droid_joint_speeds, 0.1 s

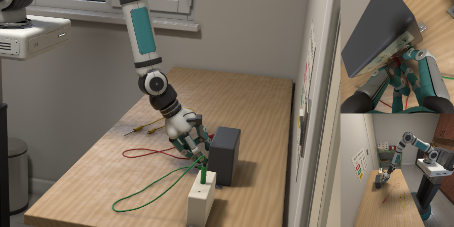R joints 9 56 107 140 22 36, 672 -35 54, 58 15 -80, -82 9 -57, 25, tips 0 28 100, 33 -11 147, 9 14 152, -8 14 152, -33 -11 147. Torso joints 857. Camera 904 -1525 658, -21 93 -31, 97 24 6

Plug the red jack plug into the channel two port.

[0.03, -0.01, 0.10, 0.09, 0.07, -0.13, 0.96, 0.000, 0.000, 0.000, 0.000, 0.000, 0.000, 0.000, 0.000, 0.000, 0.000, 0.000, 0.000, 0.000, 0.000, 0.000, 0.000]
